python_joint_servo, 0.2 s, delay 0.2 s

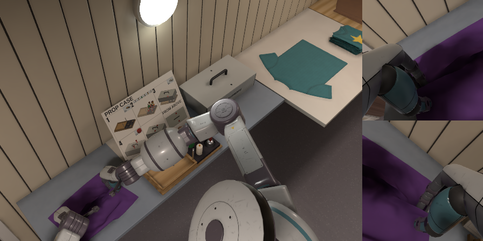R joints 118 33 -114 103 45 -56 83, 767 -32 821, 0 0 -100, 99 15 0, 14, tips 21 35 154, 30 71 155, 6 67 155. L joints 85 51 -73 112 34 -75 72, 734 203 821, 0 -1 -100, -99 -16 0, 20, tips 21 -34 154, 29 -76 155, 6 -73 154. Torso joints 430. Base. Camera -5 272 2230, 46 -44 -77, -68 -73 0
right.servo_j([2.057, 0.567, -1.981, 1.793, 0.777, -0.977, 1.442])
right.gripper.move(0.014)
right.move_thumb(0.021, 0.035, 0.154)
right.move_index(0.030, 0.071, 0.155)
right.move_middle(0.006, 0.067, 0.155)
left.servo_j([1.484, 0.892, -1.269, 1.948, 0.589, -1.313, 1.255])
left.gripper.move(0.020)
left.move_thumb(0.021, -0.034, 0.154)
left.move_index(0.029, -0.076, 0.155)
left.move_middle(0.006, -0.073, 0.154)
torso.move(0.430)
base.move(0.000, 0.000, 0.000)

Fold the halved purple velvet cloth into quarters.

right.servo_j([2.050, 0.564, -1.984, 1.786, 0.765, -0.973, 1.447])
right.gripper.move(0.000)
right.move_thumb(0.021, 0.045, 0.154)
right.move_index(0.030, 0.061, 0.155)
right.move_middle(0.006, 0.061, 0.155)
left.servo_j([1.480, 0.890, -1.273, 1.939, 0.584, -1.308, 1.254])
left.gripper.move(0.004)
left.move_thumb(0.021, -0.044, 0.153)
left.move_index(0.029, -0.067, 0.155)
left.move_middle(0.006, -0.065, 0.155)
